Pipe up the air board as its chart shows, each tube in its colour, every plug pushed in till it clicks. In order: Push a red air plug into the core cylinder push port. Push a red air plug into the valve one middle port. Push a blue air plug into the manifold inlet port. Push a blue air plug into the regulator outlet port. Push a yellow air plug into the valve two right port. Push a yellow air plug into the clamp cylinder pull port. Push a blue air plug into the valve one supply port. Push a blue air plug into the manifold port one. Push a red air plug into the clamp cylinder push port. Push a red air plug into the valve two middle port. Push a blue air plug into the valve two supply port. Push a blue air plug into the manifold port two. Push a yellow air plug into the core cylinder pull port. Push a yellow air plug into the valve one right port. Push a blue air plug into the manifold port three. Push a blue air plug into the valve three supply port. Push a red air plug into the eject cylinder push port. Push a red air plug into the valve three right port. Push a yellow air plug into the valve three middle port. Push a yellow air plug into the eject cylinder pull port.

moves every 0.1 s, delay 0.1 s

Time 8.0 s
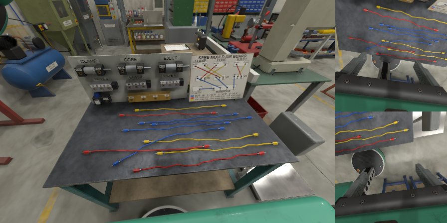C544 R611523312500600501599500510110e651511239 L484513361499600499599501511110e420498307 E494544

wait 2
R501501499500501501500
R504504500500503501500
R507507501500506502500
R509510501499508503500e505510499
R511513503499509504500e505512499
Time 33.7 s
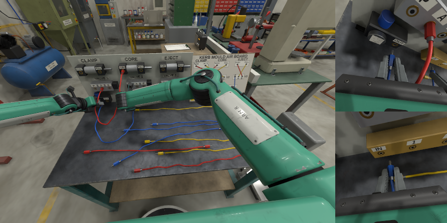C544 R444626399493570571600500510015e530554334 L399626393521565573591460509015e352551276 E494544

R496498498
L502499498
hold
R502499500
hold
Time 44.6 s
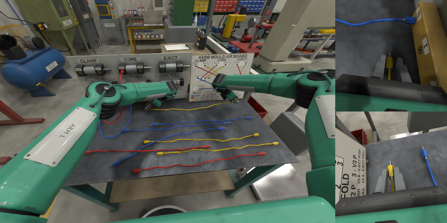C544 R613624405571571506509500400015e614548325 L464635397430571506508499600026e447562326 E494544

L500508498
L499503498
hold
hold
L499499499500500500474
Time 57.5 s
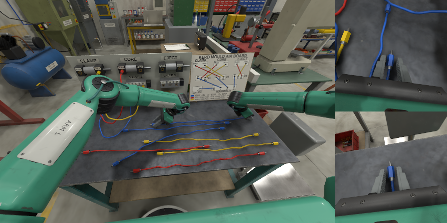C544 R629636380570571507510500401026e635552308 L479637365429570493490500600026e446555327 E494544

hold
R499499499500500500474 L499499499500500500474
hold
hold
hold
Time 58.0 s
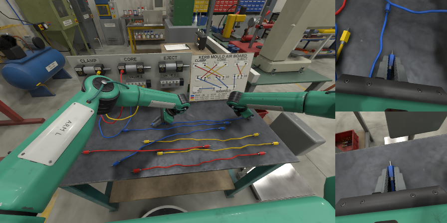C544 R629636380570571507510500401015e635552308 L479637366429570493490501600015e447555327 E494544

R499497499 L500498499
R499485499 L499488499500501500500
R497471500500499500500 L498476499500502500500
R488459500499495499500 L496465499500507499500
R479454501499490498500e499479498 L493459499500511499500
R468457502499487497500 L489458499500513500500
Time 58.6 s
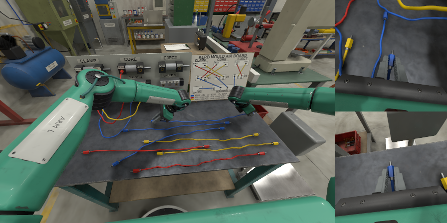C544 R625623380570570511516499401015e637545305 L478626366429571498498501600015e441544326 E494544

R459464503498487497500 L485459499500513500500
R453472504498487497500 L482460499500513500500
R450478503498487497500 L480461499500513500500
R448483502498487498500 L478462499500513501500
R447487503498487498500 L475464499500513501500
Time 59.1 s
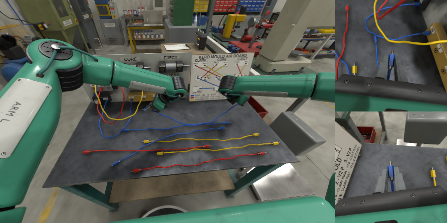C544 R601607382569567526540494409015e629537312 L469604366432571516524501597015e427525322 E494544

R446491503498487498500 L472466500500514500500
R445493502498487498500e468492523 L470468501500514500500
R444495502498487498500e465492523 L468470501500513500500
R445497503498487498500 L467472501500513500500
R445498503498487498500 L465475502500513500500
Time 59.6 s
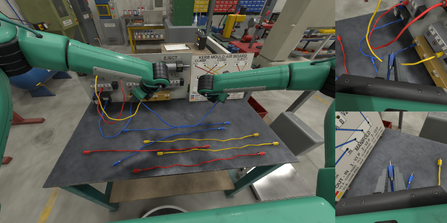C544 R571603384564566540561489422015e612533324 L454587367438571534548501587015e406512311 E494544

R445497503499487498500 L464476502500513500500
R445497503499487498500 L463478503500513500500e459489472
R445497503498487498500 L462480504501513500500
R445498503498487498500 L462483505501513500500
R444498503498486498500 L461487507500514500500
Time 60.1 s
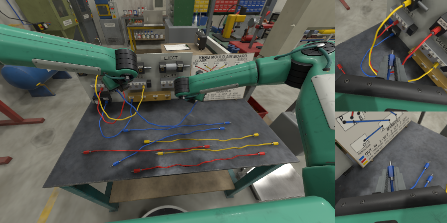C544 R541602387555565553578483440015e591532333 L434575369449571549569500572015e383508295 E494544

R445499503498486498500 L460491508500514500500
R445499503499487498500 L460493509501513500500
R445498504499487498500 L462498511501513500500
R445499504498486498500 L462503513500514500500e471517475
R446501504498486498500 L464509515500514500500
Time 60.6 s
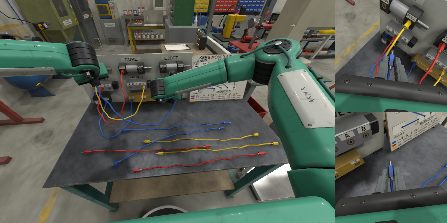C544 R511602389543565563590477462015e570533337 L412573375464571560586500552015e363515279 E494544

R446503505499487499500 L467513516501513500500
R447508507499487499500 L470519517500513501500
R449514509498486498500 L475524517500514501500
R452520510498486498500 L481529517501514500500e487530496
R456526511498487498500 L485532517501513500500e490530500
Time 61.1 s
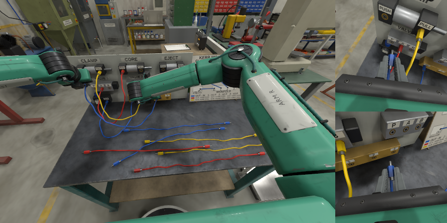C544 R481607393529566570595472486015e548539338 L395584384480571567596501528015e353528272 E494544

R462530512499487498500 L490533516500512500500e495522503
R468532512499488499500 L495532514500511500500e499516506
R477529510499490499500 L499527511500507500500e502511509
R485522507499492500500 L501520508
R494512504 L501510503
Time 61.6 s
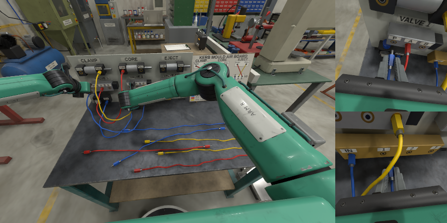C544 R462624400517567572595469507015e536551336 L391601392493571570600501509015e353537275 E494544

R499503501500499500500
hold
hold
hold
hold
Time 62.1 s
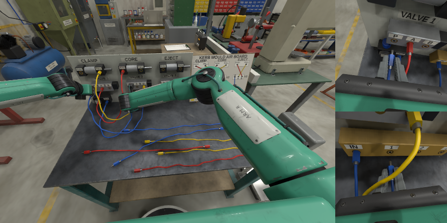C544 R461626400515567573595469510015e535552336 L391603393493571570600501510015e353537275 E494544

R503500499 L502499500
R504500500 L503499500
hold
L502498499
hold
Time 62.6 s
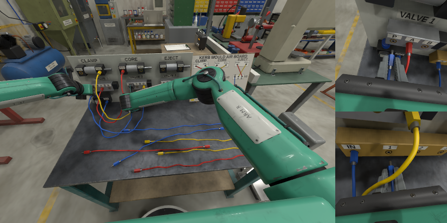C544 R462626401515567573595469509015e536552336 L391603393493571570600501510015e353537275 E494544

hold
R500498507 L500497507
R500497515 L498496514
R500498515 L499498514
R500498510 L500499509
R500498507 L500498506
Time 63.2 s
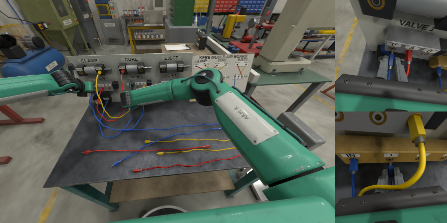C544 R461626406515567572595469509015e534553335 L391603399493571570600501509015e356537279 E494544

R501498507 L500498506
R501498509 L501498508
R500498511 L500498511501500500500
R500499512 L500499512
R500499512 L500499512
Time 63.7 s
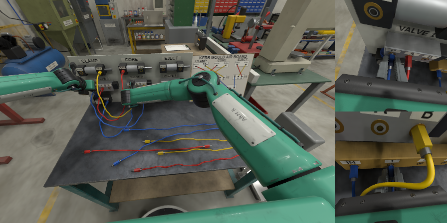C544 R461626411516567572594468509015e531555336 L390603403493572569600500510015e357537284 E494544

R500499512
R501499507
R501499503 L501498502
R502499498 L501498498
R502499497 L502498497
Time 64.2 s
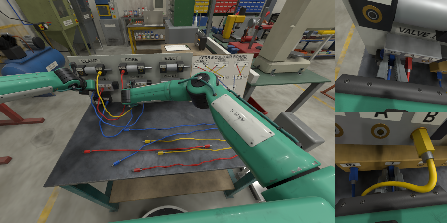C544 R461626411515567573594468509015e532555335 L390603403493571570600500510015e357537282 E494544

hold
hold
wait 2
R502498498499500500511 L502498498500501500511
hold
hold
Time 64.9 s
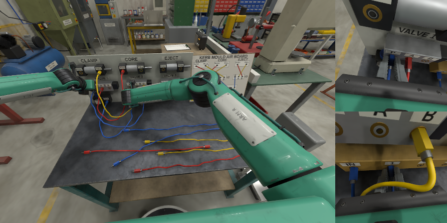C544 R461626410515567573594469509026e533554335 L390603402493571570600500509015e357537281 E494544

L502498498500500500500
hold
hold
R502496492 L501496493e500497499
R503489478 L502491483e495495490
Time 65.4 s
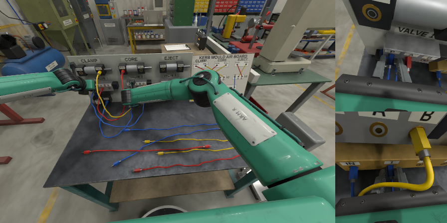C544 R461625409515567573594469509026e534554335 L390602402493571570600500509026e357536281 E494544

R509482467500502501500 L502487474500497500500e492497486
R517480462501505501500 L502485469500491500500e492496485
R526481464501510502500 L502487468500486500500
R534485470502515503500 L500491469500483500500
R538488474502518503500 L500495469500482500500
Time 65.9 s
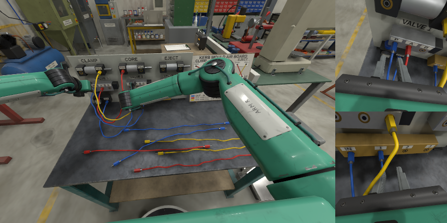C544 R470616393521566572596471499026e544543338 L391596387483571568597500524026e352534273 E494544

R539489474502519503500 L500498467500481500500
R540490473502519503500 L501501466500480500500
R541492473502520503500 L502504467499480500500e503497505
R541494473502520503500 L503507467499481501500e505496508
R541497473503519503500 L504509468500481501500e506497510
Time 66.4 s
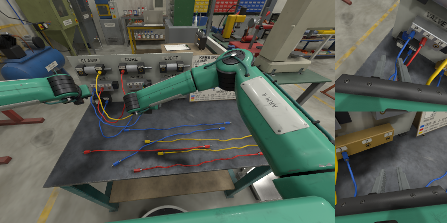C544 R490612378541565564591478465026e555539338 L391597370460571558582500557026e352533272 E494544

R541499471503519503500e513487498 L504511468500480500500
R540501470502520503500e505475495 L505512469499480500500
R539503470502520503500e510485497 L505514469499481500500
R539506470502520503500e512491498 L506516469500481500500
R539508471502520503500e512492498 L507516471500481500500
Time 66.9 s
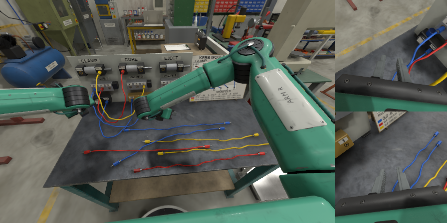C544 R512612363557565550574486434026e563531337 L393604353442571540556500583026e355534278 E494544

R538508470502519503500e517498499 L508516470499480500500
R538509469502519503500 L508516470499480500500
R537509469502519503500e520500499 L508517472500481500500
R537509469502520503500e517493497 L508518472500481500500
R536509469503520503500e521498497 L508519472500481500500
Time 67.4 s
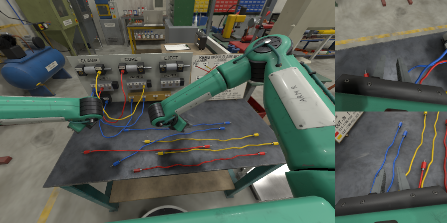C544 R531618347568567531547493412026e573529336 L396613337431571516523500597026e360539286 E494544

R535509470503519503500 L508519473500482500500
R534509471502518503500 L509518475499482500500
R529508475501515503500 L508515478499484500500e509503512
R523506480501512502500 L507512483500488500500e510497511
R515503486501508501500 L504507489500492500500
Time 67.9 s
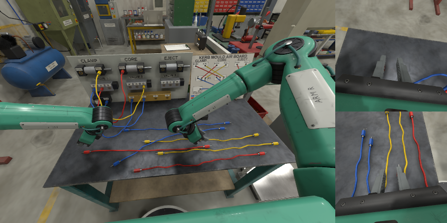C544 R549623333570570511517499401026e587532334 L400623324429570493490500600026e364543293 E494544

L502503494
R501499498500501500500
hold
hold
hold
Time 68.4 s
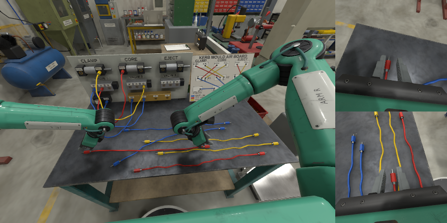C544 R551623330570571508512500401026e589532334 L401625322430571490486500599026e364544293 E494544

hold
R499500499
hold
R500499499
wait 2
R499514501500500500494 L501513498501501500500
